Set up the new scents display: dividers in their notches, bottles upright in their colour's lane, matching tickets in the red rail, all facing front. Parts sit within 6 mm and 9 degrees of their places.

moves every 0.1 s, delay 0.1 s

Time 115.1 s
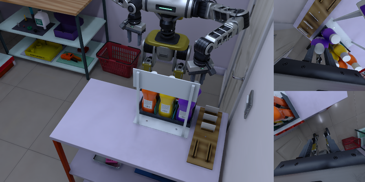C546 R496711547499600499415500552050e441640590 L571715470503600500402502480033e619659522

L513513487497483495500
L514515486497482496500
L514519486497482496500
L513524486498482497500
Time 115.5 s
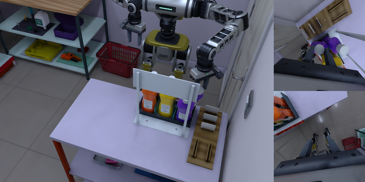C546 R496711547499600499415500552050e441640590 L576719464506600496411504454033e619661521

L512529487499481498500
L511532488499481498500
L510533489499481498500
L507532490499481499500
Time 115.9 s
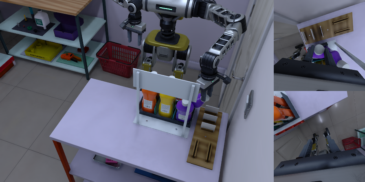C546 R496711547499600499415500552050e441640590 L582726457511599494427504432033e617664519

L506531489498481500500
L504533488497480501500
L501535487497479503500
L500542486495479503500
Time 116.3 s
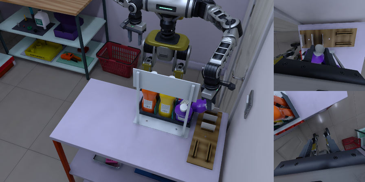C546 R496711547499600499415500552050e441640590 L589735452517598497446507416035e612670517

L501549486493481503500
L498553489494486503500
L491553494494491504500
L480535498
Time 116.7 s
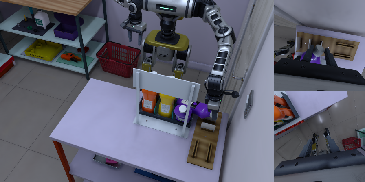C546 R497711547499600499415500552050e441640590 L596748447521598498461507408038e606679515

L476516501
hold
L493501500
hold
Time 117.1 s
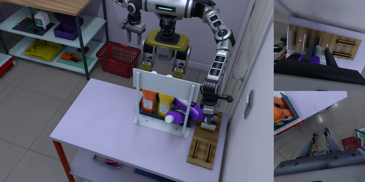C546 R495711547499600499415500552050e440641591 L590754447517598494465500406038e607682515

R501500500 L499501501
L499501501
hold
L498501501
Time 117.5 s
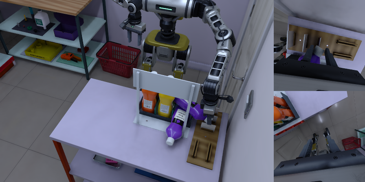C546 R496711547499600499415500552050e441640590 L590754447517598494465500406038e607682515

L499506501500497500500
L500514501
R499501500 L500521500500497500500
L500526500501497500500
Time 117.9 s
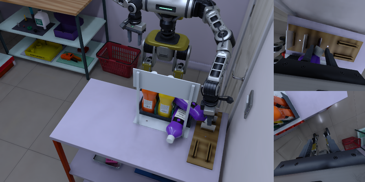C546 R496711547499600499415500552050e441640590 L590756447516598493467499406038e607683515

L500532501
L501536502
L501537503
hold
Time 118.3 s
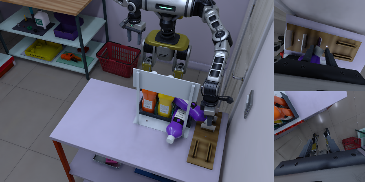C546 R495711548499600498415500552050e441640590 L590756446516598492468498405038e604685515

L501503495501500500500
hold
hold
hold
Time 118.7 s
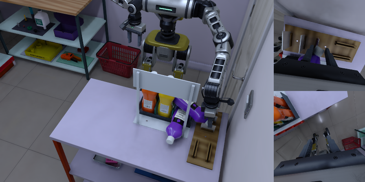C546 R496711546499600499415500552050e441641590 L591757445516598493467499406038e605685515

R500500501 L498499501
hold
hold
hold
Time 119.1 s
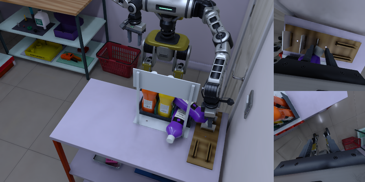C546 R496711547499600499415500552050e441640590 L591757445516598493467499405038e605685515

L498502501500500500520
hold
hold
hold
hold
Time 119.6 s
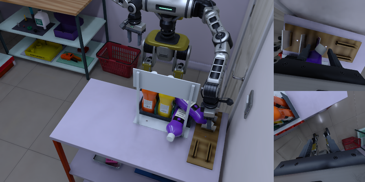C546 R496711547499600499415500552050e441640590 L590758445516598493467498406058e604685515

hold
hold
hold
L500501500500503500500
L500502499500506500500
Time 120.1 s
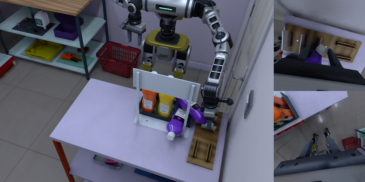C546 R496711547499600499415500552050e441640590 L590758445516598493467498406058e604685515

L500503498500511499500
L500504498500516499500
L499504497500519499500
L499504497500519499500
